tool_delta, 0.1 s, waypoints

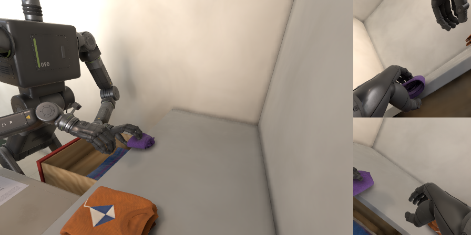R -221 411 605, 44 90 4, 89 -43 -15, 28, tips 15 25 124, 21 68 125, 4 68 125, -12 69 121, -28 71 109. L -157 494 801, 82 51 -26, -48 86 15, 52, tips 15 -14 125, 21 -82 126, 4 -81 126, -12 -80 122, -27 -82 109. Base. Camera 1304, 4 40 92, 100 -9 0

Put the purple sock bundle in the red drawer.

R500501501501500500499t500500500i500500500m500500500r500500500l500501500 L500501499502500499495t500498500i500502500m500502500r500506500l499506500 B500500500
